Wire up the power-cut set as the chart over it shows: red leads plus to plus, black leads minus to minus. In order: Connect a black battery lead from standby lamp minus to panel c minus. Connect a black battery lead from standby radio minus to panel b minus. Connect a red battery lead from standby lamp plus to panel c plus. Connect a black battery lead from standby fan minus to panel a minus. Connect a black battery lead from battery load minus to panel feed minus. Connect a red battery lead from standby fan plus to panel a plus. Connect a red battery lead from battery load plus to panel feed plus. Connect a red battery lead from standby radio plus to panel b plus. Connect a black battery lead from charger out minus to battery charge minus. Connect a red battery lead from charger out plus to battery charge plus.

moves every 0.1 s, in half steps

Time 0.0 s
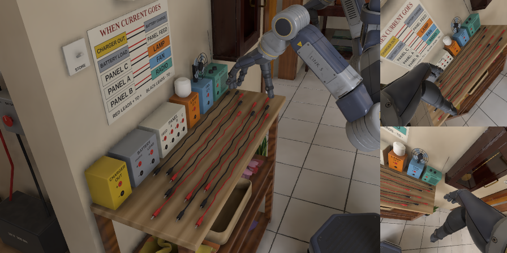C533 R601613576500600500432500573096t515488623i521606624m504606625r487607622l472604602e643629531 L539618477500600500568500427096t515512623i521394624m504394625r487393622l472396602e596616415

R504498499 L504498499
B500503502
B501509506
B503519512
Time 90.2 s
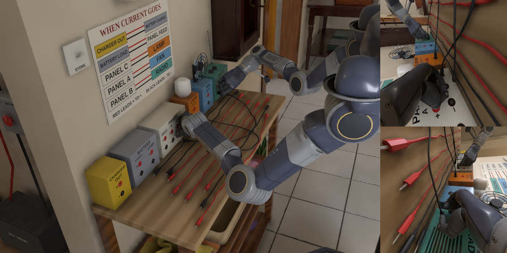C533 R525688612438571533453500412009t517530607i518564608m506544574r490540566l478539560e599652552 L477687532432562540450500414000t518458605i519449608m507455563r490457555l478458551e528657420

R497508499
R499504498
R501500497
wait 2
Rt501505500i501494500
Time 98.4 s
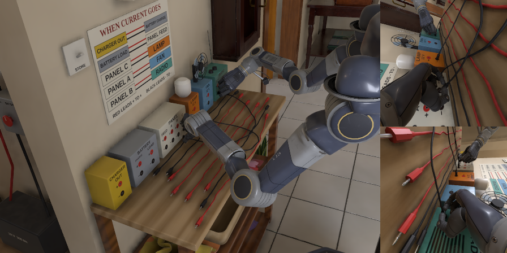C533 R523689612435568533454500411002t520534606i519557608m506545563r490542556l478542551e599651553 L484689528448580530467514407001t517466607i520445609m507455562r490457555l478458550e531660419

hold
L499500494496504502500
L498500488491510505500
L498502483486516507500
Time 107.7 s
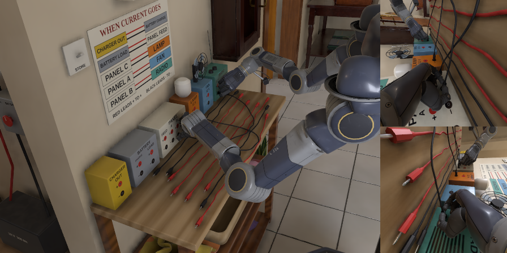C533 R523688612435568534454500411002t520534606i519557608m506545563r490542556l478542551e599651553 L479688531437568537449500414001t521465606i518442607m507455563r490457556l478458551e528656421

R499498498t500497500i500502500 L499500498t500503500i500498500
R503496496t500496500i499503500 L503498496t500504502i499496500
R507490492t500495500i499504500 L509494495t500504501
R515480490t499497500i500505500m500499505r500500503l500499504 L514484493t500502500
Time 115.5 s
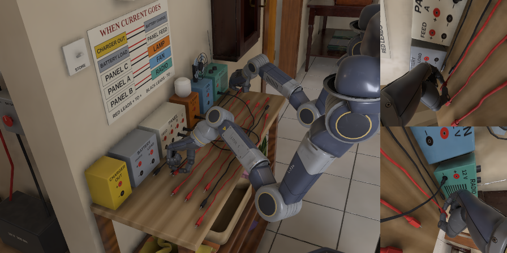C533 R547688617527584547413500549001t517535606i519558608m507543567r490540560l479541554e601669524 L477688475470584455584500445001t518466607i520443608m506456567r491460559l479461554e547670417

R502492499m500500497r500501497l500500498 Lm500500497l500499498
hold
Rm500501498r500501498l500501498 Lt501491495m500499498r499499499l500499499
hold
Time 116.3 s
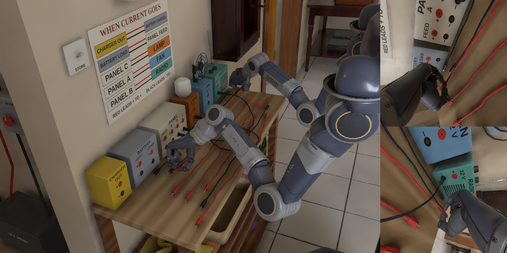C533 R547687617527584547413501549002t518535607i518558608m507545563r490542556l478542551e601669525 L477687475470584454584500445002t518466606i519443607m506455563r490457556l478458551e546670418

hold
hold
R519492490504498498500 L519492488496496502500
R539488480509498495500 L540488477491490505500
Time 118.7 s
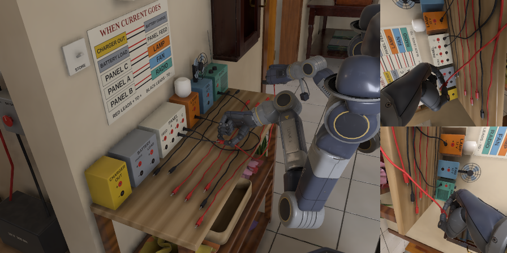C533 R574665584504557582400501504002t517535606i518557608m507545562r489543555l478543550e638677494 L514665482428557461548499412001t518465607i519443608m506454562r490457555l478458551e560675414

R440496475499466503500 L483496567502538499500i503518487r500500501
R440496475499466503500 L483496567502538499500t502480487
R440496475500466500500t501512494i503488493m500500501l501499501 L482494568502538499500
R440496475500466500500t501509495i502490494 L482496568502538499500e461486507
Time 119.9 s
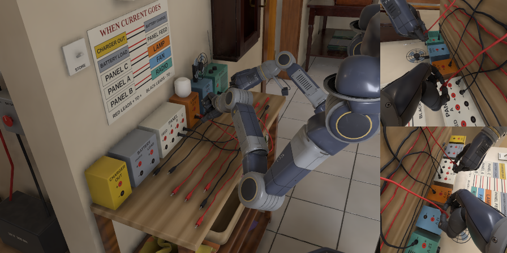C533 R531665568446558561425501433002t516534606i518557608m507545563r489543555l478542551e617677510 L500669527426563522469498405001t519465607i519443608m506455563r490457556l478458551e535662420

R447516485497468499500t502510495 L468540542495532482500
R450520486496468497500 L468540537495528482500
R451526489495468496500 L470532529496518484500
R453528493496468493500 L474524518497506486500
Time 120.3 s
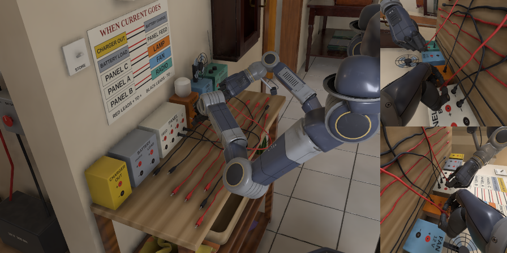C533 R519670565434560545444500417002t517534606i518557608m507545563r489543555l478542551e609674517 L493677536440573532452499412001t519465607i519443608m506455563r490457556l478458551e526654424

R465524494497476495500 L481516510497500490500t502482488i503517488
R478518496498484496500t502511494i502490494 L489510506497500495500t501486492i502513491m500499499r499499499
R489508497497490499500t502510495i502491495 L496504500t501491495i501509494l500500499
L499500498
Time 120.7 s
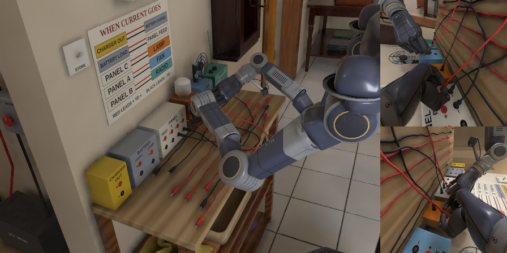C533 R513674564430563534456500410002t517534606i518557608m507545563r489543555l478542551e604671521 L490680538444577531451500413002t519466607i519443607m506454562r490456555l478458550e525652427

hold
Li502508495l501500501
hold
hold
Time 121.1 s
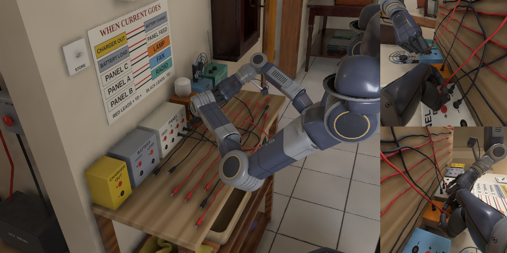C533 R513674564430563534456500410002t517534606i519557608m507545563r489543555l478542551e604671521 L490680538444577531451500413002t520466607i519444607m506454562r489456555l478458550e525652427

L497502499500506500500
L493504499500510500500
L490504498500512500500
L493504499500512500500
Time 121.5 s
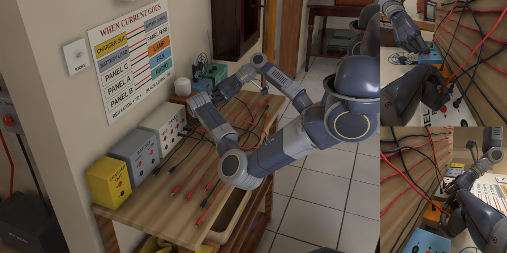C533 R513674564430563534456500410002t517534606i519557608m507545563r489543555l478542551e604671521 L488681538446577534446499416002t520466607i520444607m506454562r489456555l478458551e524651427

L495502503
L496502505
L497500506
L497500506
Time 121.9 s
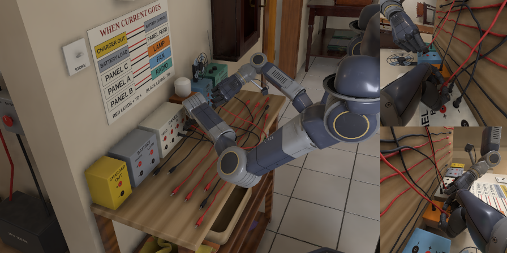C533 R513674564430563534456500410002t517534606i519557608m507545563r489543555l478542551e604671521 L487682539447577536444500417002t520466607i520444607m506454562r489456555l478458551e524649429

L497500504
L497498499m500501501r500501500
L499494498503500501500
L499488498504500503500
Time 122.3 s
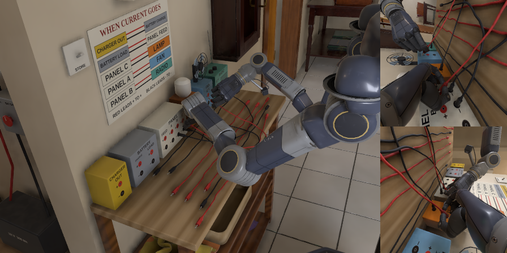C533 R513674564430563534456500410002t517534606i519557608m507545563r489543555l478542551e604671521 L487682540447576536444500417001t520466607i520444607m506455563r490457556l478458551e524649429

L499486498502500504500t499489494i501510494
L497486499502500504500t499487493i501512493
Lt499485491i502513491
L495492498t500483490i503515490
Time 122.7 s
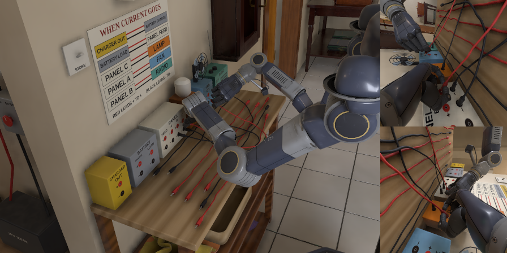C533 R513674564430563534456500410002t517534606i519557608m507545563r489543555l478542551e604671521 L486680540445575537444500417001t521466607i522444607m506455563r490457556l478458551e524649429

L498492501t499481488i500516488
L498492501501500502500t500480488i502517488
Lt500480487
hold
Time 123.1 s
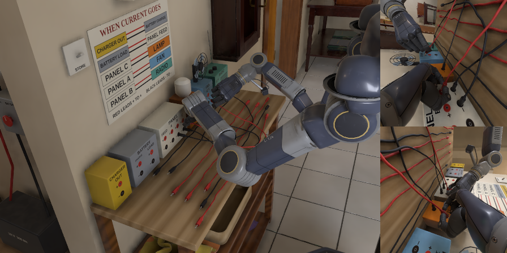C533 R513674564430563534456500410002t517534606i519557608m507545563r489543555l478542551e604671521 L486680540445575537443500418001t521466607i519444607m506455563r490457556l478458551e524649429

hold
L496496500507500510500
L494498501514500518500
L491498500517500523500
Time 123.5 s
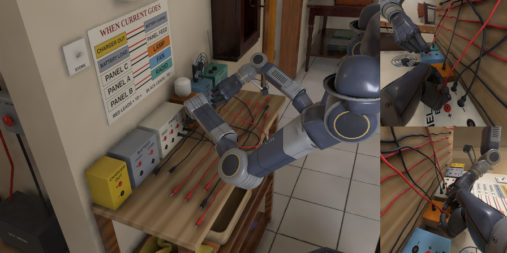C533 R513674564430563534456500410002t517534606i519557608m507545563r489543555l478542551e604671521 L486680540442571540443500418001t522466607i519444607m506455563r490457556l478458551e525651427

L485496501514500522500
L479494502509500513500
L475492504
L473492505t496481489
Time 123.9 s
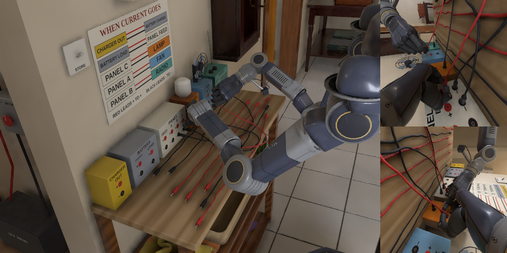C533 R513674564430563534456500410002t517534606i519557608m507545563r489543555l478542551e603671521 L485680541436562545442500418000t525465605i519444607m506455563r490457556l478458551e527654426

L472492503502498504500t496481488i504517489
L472492503
hold
L474492502
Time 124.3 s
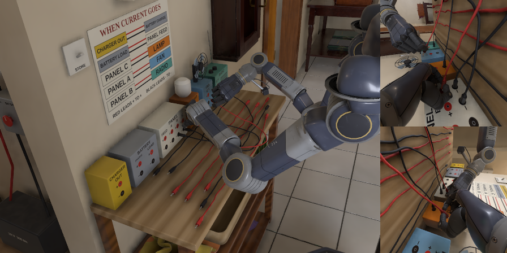C533 R513674564430563534456500410002t517534606i519557608m507545563r489543555l478542551e603671521 L484680541435561546442500418000t526463604i519443606m506455563r490457556l478458551e526653426

L476492501t495483491
L482492500e491490500
L487492500
hold
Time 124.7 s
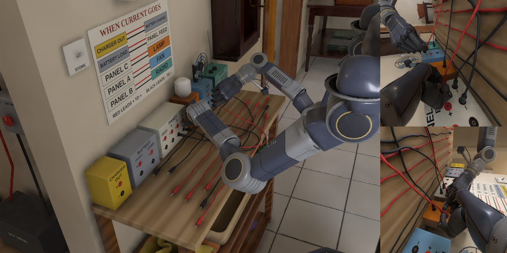C533 R513674564430563534456500410002t517534606i519557608m507545563r489543555l478542551e603671521 L484680541435561546442500418000t526463604i519443607m506455563r490457556l478458551e526653426

hold
hold
Lt498492496i502510495
L487494500t500500499i500501500
Lt500502500i500499500
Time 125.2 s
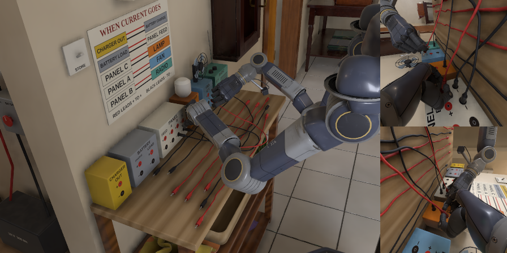C533 R513674564430563534456500410002t517534606i519557608m507545563r489543555l478542551e603671521 L484679541435560546443500418000t527464603i519443607m506455563r490457556l478458551e526653426

Lt499503501i499497500
Lt500503501i500497500
Lt500503501i500497500
Lt500502500i500497500r500500501
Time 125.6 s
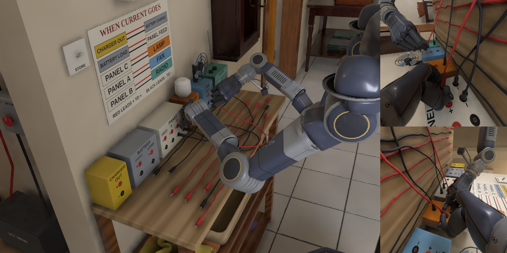C533 R513674564430563534456500410002t517534606i519557608m507545563r489543555l478542551e603671521 L482679542434560545443500418005t526467605i518439607m506455563r490457556l478458551e526652426

Lt498501500m500501503r500501502l500501501
Lt495501501m500501506r501503503l501503503
Lt493501502i499499501m500500506r500503504l500501504
L504500498m500500506r500503504l500501503
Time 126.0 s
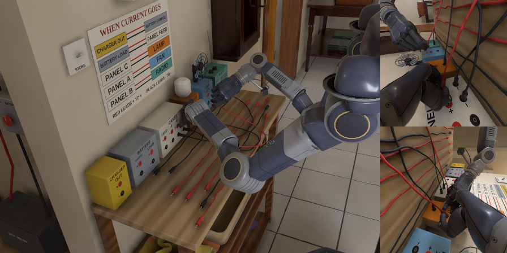C533 R513674564430563534456500410002t517534606i519557608m507545563r489543555l478542551e604671521 L482679542434560545443500418007t521469606i518437607m506456569r490460560l478460554e526652426

Lt496501501m500500506r500500506l500499504
L506498499m500501504l501501504
Lm500500502l501501504
L504500498m500500501r500500502
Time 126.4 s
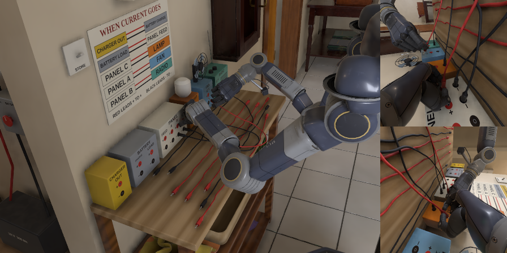C533 R513674564430563534456500410002t517534606i519557608m507545563r489543555l478542551e604671521 L483680542434560545443500418008t518469606i518436608m506457573r490460565l479461559e526653426

L504500498
hold
L504498498
L504498498
L504500498
L504500498
